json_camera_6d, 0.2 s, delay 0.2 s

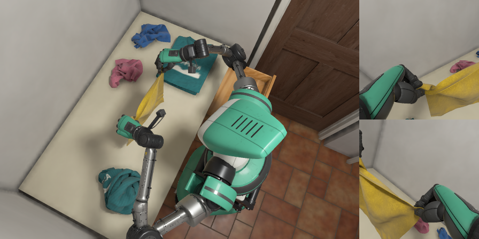R -84 -214 1157, -38 44 82, -92 -30 -27, 0, tips 13 43 124, 21 50 126, 2 47 125, -13 47 121, -27 49 109. L -203 15 1068, -13 3 99, 86 49 10, 0, tips 16 -42 124, 22 -52 126, 5 -47 125, -13 -47 121, -28 -49 109. Base. Camera 2187, 2 -35 -93
{"right": {"position": [-0.084, -0.214, 1.157], "rotation": [-0.126, 0.850, -0.512, -0.917, -0.297, -0.267], "gripper": 0.000, "thumb": [0.013, 0.043, 0.124], "index": [0.021, 0.050, 0.126], "middle": [0.002, 0.047, 0.125], "ring": [-0.013, 0.047, 0.121], "little": [-0.027, 0.049, 0.109]}, "left": {"position": [-0.203, 0.015, 1.068], "rotation": [0.486, -0.869, 0.091, 0.864, 0.494, 0.102], "gripper": 0.000, "thumb": [0.016, -0.042, 0.124], "index": [0.022, -0.052, 0.126], "middle": [0.005, -0.047, 0.125], "ring": [-0.013, -0.047, 0.121], "little": [-0.028, -0.049, 0.109]}, "base": [0.000, 0.000, 0.000]}

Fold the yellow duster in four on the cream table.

{"right": {"position": [-0.084, -0.214, 1.157], "rotation": [-0.126, 0.850, -0.511, -0.917, -0.296, -0.267], "gripper": 0.000, "thumb": [0.020, 0.080, 0.103], "index": [0.018, 0.028, 0.114], "middle": [0.005, 0.036, 0.119], "ring": [-0.013, 0.047, 0.121], "little": [-0.028, 0.049, 0.109]}, "left": {"position": [-0.203, 0.015, 1.068], "rotation": [0.487, -0.869, 0.091, 0.863, 0.494, 0.101], "gripper": 0.000, "thumb": [0.021, -0.078, 0.103], "index": [0.019, -0.027, 0.114], "middle": [0.005, -0.036, 0.119], "ring": [-0.013, -0.047, 0.122], "little": [-0.027, -0.049, 0.109]}, "base": [0.000, 0.000, 0.000]}
